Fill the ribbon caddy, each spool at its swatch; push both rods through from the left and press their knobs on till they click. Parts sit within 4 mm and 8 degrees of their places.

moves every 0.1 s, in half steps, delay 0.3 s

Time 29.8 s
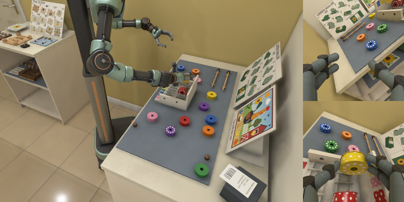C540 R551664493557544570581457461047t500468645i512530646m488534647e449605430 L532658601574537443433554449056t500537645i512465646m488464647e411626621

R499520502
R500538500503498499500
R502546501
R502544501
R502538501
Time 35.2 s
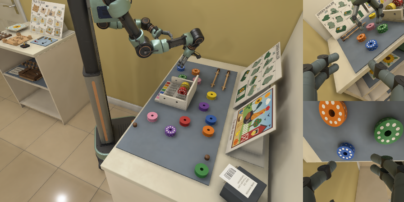C540 R557670550479591536441518422065t500458645i512540646m488540647e492621507 L532658601574537443433554449056t500537645i512465646m488464647e411626621

R498520511498512511500
hold
hold
hold
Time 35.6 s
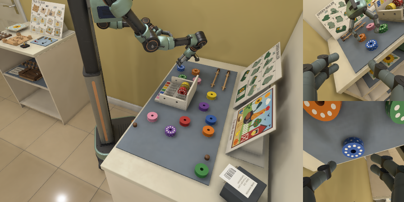C540 R557676559468586539423501436065t500458645i512540646m488540647e501615511 L532658601574537443433554448056t500537645i512465646m488464647e411626621

hold
hold
R498518496
R498538496
R498542496502500501500
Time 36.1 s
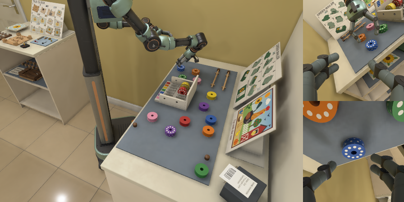C540 R557677559468586539423500437065t500458645i512540646m488540647e501615512 L532658601574537443433554449056t500537645i512465646m488464647e411626621

R498536499t500501500i500499500m500499500
R497530498t500505500i500497500m500497500
R497522498t500504500
R498512496t500511500i500489500m500489500
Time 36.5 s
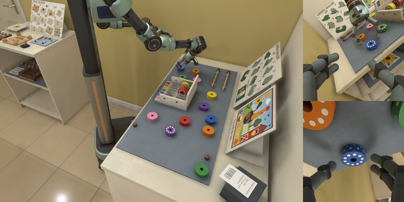C540 R557684559468586539423500436065t500458645i512540646m488540647e503614511 L532658601574537443433554449056t500537645i512465646m488464647e411626621

Rt500511500i500488501m500488500
Rt500504500
Ri500499501m500498500
R502506501t500505499i500497500m500495499
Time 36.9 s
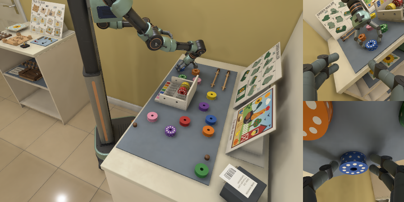C540 R557688559467586539423500436054t500465645i512538646m488535647e504613511 L532658601574537443433554449056t500537645i512465646m488464647e411626621

Rt500511498i500493499m500493498
R498506499501500498500t500511498i500491499m500492498
R498502499t500511498i500489499m500489498
R498486499502496497500i500489499m500487498
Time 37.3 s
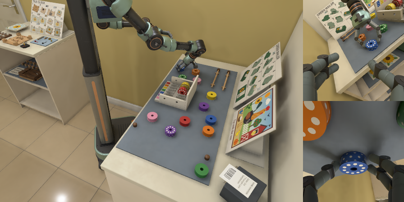C540 R557687559467586539423499437053t500466645i512538647m488534647e505613511 L532658601574537443433554449056t500537645i512465646m488464647e411626621

R498464496503492492500t500510498i500493499m500485497
R495448485505480484500i500497499m500485497
R492444471508468476500
R491448454509458470500
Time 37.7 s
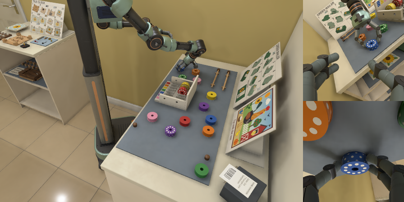C540 R557686559467586539424500435048t500469645i512531646m488535647e503614511 L532658601574537443433554449056t500537645i512465646m488464647e411626621

R492456445508454465500
R494466445509456463500
R496472446510456461500
R495474443509458459500
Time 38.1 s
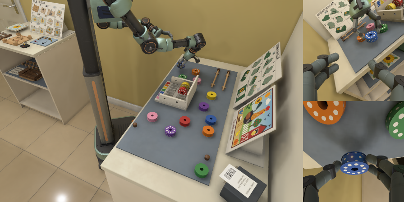C540 R556675552475590536443516420048t500469645i512531646m488535647e493621508 L532658601574537443433554449056t500537645i512465646m488464647e411626621

R493476446508460458500
R495480447509460456500
R496482450509460456500
R496484450507462455500
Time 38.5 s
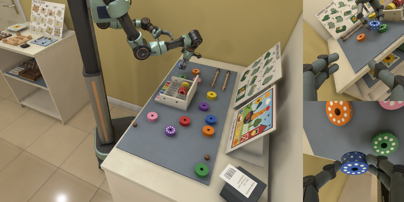C540 R556670541490593536477533409047t500469645i512531646m488535647e483626501 L532658601573537443433554449056t500537645i512465646m488464647e411626621

R493484451506464452500
R495486452506464452500
R495486452505464451500
R494486454505466451500
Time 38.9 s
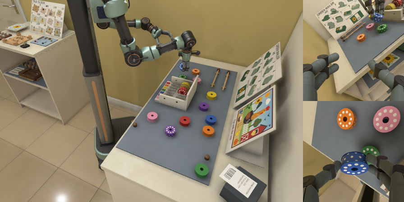C540 R555667532507591540510539408047t500469645i512531646m488535647e475629492 L532658601574537443433554449056t500537645i512465646m488464647e411626621

R494488454503468450500
R495490455500468451500
R495490455500468451500
R494490456500468451500
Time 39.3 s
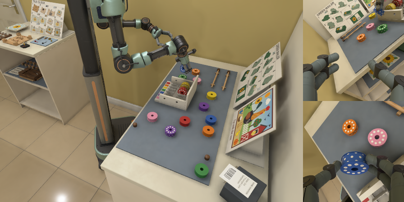C540 R555663521530583548549530418047t500469645i512531646m488535647e461628469 L532658601574537443433554449056t500537645i512465646m488464647e411626621

R494492454498470450500
R494494454495470447500
R495496455494470449500
R495498459494472454500
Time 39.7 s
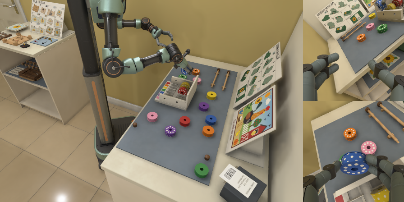C540 R554661512545570556574507433047t500469645i512531646m488535647e453620449 L532658601573537443433554449056t500537645i512465646m488464647e411626621

R495500462493474458500
R496506469493478462500
R499510476492480467500
R500512486495486474500
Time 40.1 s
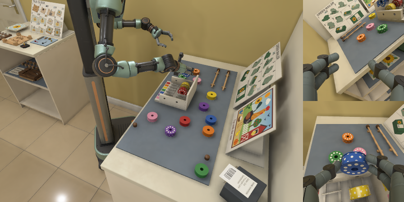C540 R553660503554555564583478449047t500469645i512531646m488535647e450610436 L532658601574537443433554449056t500537645i512465646m488464647e411626621

R500512493496490481500
R499508497497494489500
hold
R497498501
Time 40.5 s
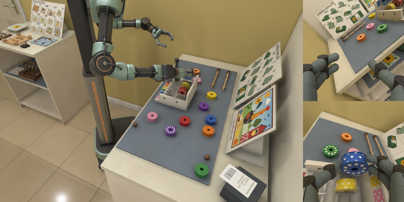C540 R554663499556546568582458461047t500469645i512531646m488535647e449609435 L532658601574537443433554449056t500537645i512465646m488464647e411626621

hold
hold
hold
R496498502
hold
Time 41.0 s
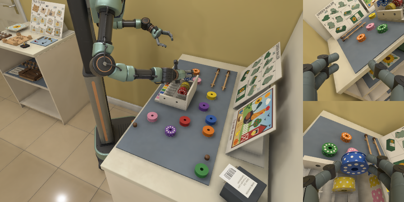C540 R554663498556545569581455463047t500469645i512531646m488535647e449610435 L532658601574537443433554449056t500537645i512465646m488464647e411626621

R496500502
hold
hold
hold
R498518499
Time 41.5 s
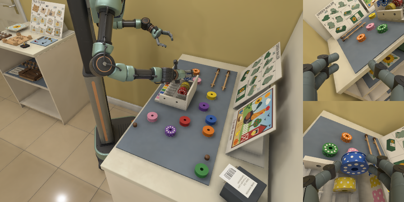C540 R553664499556545569581455463047t500469645i512531646m488535647e449610435 L532658601574537443433554449056t500537645i512465646m488464647e411626621

R500540500501498498500
R501548503
R502542504
R502536501
R500530500
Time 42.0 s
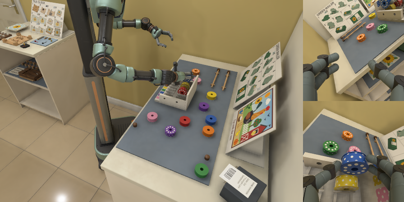C540 R554669499556545570581455463047t500469645i512531646m488535647e449614440 L532658601574537443433554449056t500537645i512465646m488464647e411626621

R500526500500500500500
R500520500
R500512500
hold
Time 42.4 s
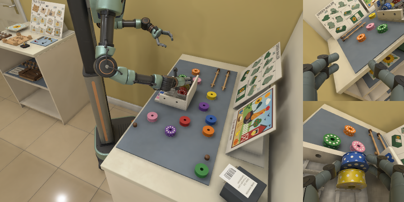C540 R554676499556545570581455463047t500469645i512531646m488535647e450617445 L532658601574537443433554449056t500537645i512465646m488464647e411626621

hold
hold
hold
hold
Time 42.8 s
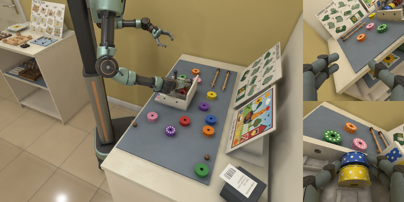C540 R554679499556545570581455463047t500469645i512531646m488535647e451619447 L532658601574537443433554449056t500537645i512465646m488464647e411626621

R499498497
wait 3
Rt500506499i500499500m500493499
Rt500501500i500499500m500499500
Rt500498500i500502500m500502500
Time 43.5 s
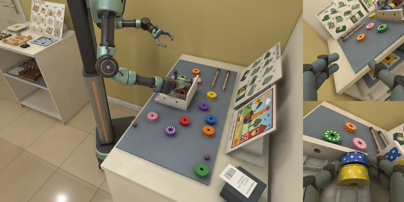C540 R555679499556545570581455463047t500469645i512531646m488535647e451618447 L532658601574537443433554449056t500537645i512465646m488464647e411626621

Rt500497500i500503500m500503500
Ri500503500
hold
Rt500499500m500502500
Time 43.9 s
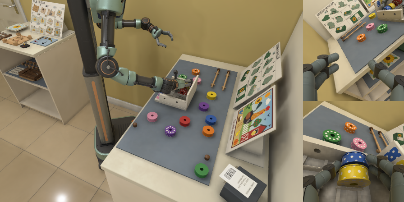C540 R555679499556545570581455463051t500467646i512532646m488536647e451618447 L532658601574537443433554449056t500537645i512465646m488464647e411626621

Rm500502500
R497488501
R493470503m500503500
R491454504
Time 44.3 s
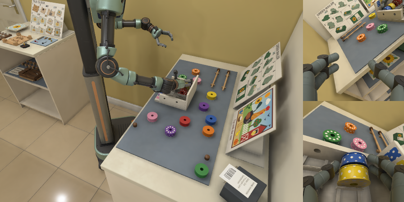C540 R555679499556545570581455463054t500465646i512534646m488537647e451618447 L532658601574537443433554449056t500537645i512465646m488464647e411626621

R489442503498498499500t500498500m500501500
R492444505488494497500i500501501m500497500
R498450511473488498500
R506462518461482495500i500501501
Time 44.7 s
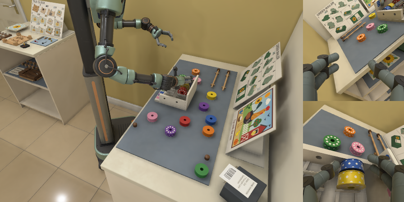C540 R554673499556545570581455464055t500465646i512534646m488539647e450616443 L532658601574537443433554449056t500537645i512465646m488464647e411626621

R510470525454478495500
R515478533449474494500t500499500i500501500
R517484537447472495500i500501500
R516490538447468495500t500498500i500503500m500502500
